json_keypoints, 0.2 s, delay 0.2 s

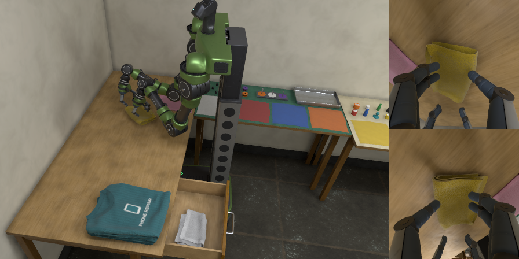R 525 -237 846, -26 -4 -97, -68 -71 21, 53, tips 0 -35 146, 12 35 147, -12 35 147. L 426 -132 845, -6 -26 -96, 72 66 -22, 53, tips 0 35 146, 12 -35 147, -12 -35 147. Base. Camera 54 1484 2113, 1 -76 -65, -100 -5 5
{"right": {"points": [555.4, -233.0, 961.9, 549.4, -211.7, 838.4, 500.0, -263.1, 853.5], "thumb": [0.0, -35.3, 145.5], "index": [11.5, 34.6, 146.6], "middle": [-11.5, 34.7, 146.9]}, "left": {"points": [433.1, -100.7, 961.0, 452.1, -108.0, 837.2, 399.8, -156.0, 853.5], "thumb": [0.0, 35.3, 145.6], "index": [11.5, -34.7, 146.8], "middle": [-11.5, -34.6, 146.7]}, "base": [0.0, 0.0, 0.000]}

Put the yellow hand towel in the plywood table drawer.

{"right": {"points": [575.7, -210.3, 940.5, 569.8, -191.5, 816.7, 521.4, -242.4, 832.2], "thumb": [0.0, -35.0, 145.6], "index": [11.5, 33.9, 146.5], "middle": [-11.5, 34.3, 146.9]}, "left": {"points": [453.2, -82.3, 938.9, 471.8, -88.0, 815.0, 419.9, -136.3, 830.7], "thumb": [0.0, 35.7, 145.6], "index": [11.5, -34.9, 146.8], "middle": [-11.5, -34.8, 146.6]}, "base": [0.1, 0.1, 0.000]}
